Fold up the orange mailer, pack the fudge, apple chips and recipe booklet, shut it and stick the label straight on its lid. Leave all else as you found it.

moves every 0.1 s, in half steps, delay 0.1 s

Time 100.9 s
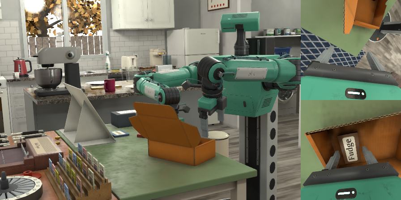C508 R518600625500600500575500434069e491543714 L550567565507594534562469572099e628523593

R487414546500522500500
R476450588500542498500
R468476613500554498500
R466490622500560500500e445496604
R466498623502562500500e451496611
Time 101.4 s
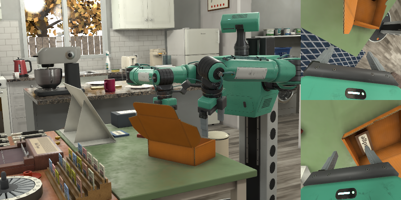C508 R511584647500600499545499411082e478533734 L550567565507594534562469572099e628523593

R466500623502562500500e458500615
R466508623502562500500e466506615
R466514623502562500500e473506620
R466520622501560498500
R468524621501560498500
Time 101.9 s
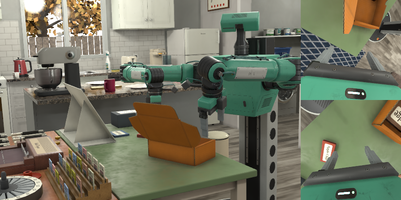C508 R502586680500600499490499401082e470533767 L550567565507594534562469572099e628523593

R470526614502558500500
R473526601502552500500
R479518573502538500500
R489510546502522500500
R497504521502510500500
